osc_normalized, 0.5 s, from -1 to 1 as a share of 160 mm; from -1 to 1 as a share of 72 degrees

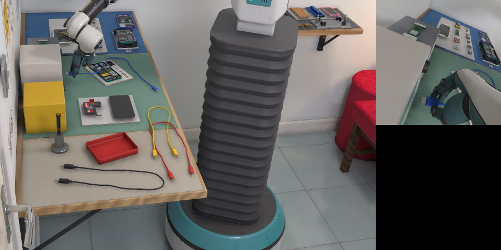R 224 -640 53, 12 -25 -96, -95 -32 -4, 10, tips 13 35 124, 24 59 126, 6 60 125, -10 43 56, -22 42 51. Base. Camera 1859 77 1020, -82 -13 -56, -21 97 8

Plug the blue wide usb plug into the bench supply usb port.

[0.044, -0.054, 0.006, 0.070, 0.021, -0.082, 1.00, -0.004, -0.002, 0.007, -0.004, -0.007, 0.000, 0.002, -0.006, 0.000, 0.000, 0.000, 0.000, 0.000, 0.000, 0.000, -0.001, 0.000, -0.001]
